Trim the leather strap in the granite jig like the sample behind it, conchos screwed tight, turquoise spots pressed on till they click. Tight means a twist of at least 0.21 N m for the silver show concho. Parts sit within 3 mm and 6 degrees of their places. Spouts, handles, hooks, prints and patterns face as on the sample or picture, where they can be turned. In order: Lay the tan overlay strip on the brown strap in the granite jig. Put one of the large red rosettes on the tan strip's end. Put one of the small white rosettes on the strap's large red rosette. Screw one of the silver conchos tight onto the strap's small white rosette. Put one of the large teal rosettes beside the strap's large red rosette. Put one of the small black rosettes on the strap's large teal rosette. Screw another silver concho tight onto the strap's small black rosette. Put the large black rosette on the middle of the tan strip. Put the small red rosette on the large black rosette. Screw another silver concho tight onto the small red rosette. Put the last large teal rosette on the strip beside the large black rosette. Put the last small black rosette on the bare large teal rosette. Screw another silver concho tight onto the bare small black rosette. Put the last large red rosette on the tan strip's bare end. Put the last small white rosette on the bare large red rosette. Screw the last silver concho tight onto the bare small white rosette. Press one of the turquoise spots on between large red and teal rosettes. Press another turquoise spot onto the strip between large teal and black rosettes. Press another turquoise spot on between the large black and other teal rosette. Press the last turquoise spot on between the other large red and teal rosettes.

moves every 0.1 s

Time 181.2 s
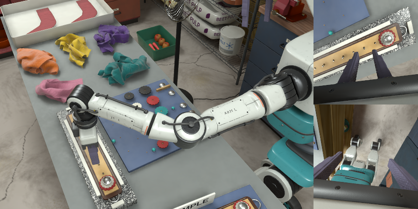C545 R606665536506595469584512553128e676618547 L448709396500600500523500403037e521656379

B513500500
hold
hold
hold
hold
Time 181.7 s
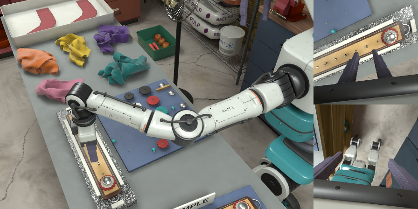C545 R605665537506595469584512554128e674618550 L448709397500600500523500403037e520656381

hold
hold
L503499503500498500500
L506498508500495500528
L512497514500491501500
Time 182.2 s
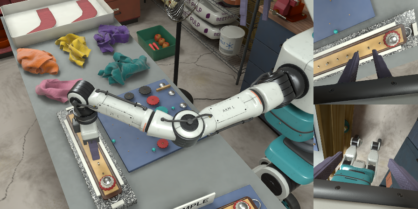C545 R605665537506595469584512554128e674618550 L449709400500600500528500404037e520656380

L518498520500487501500
L522499525501484500500
L524500528501482499500
L526501529501481499500
L526501529501481499500
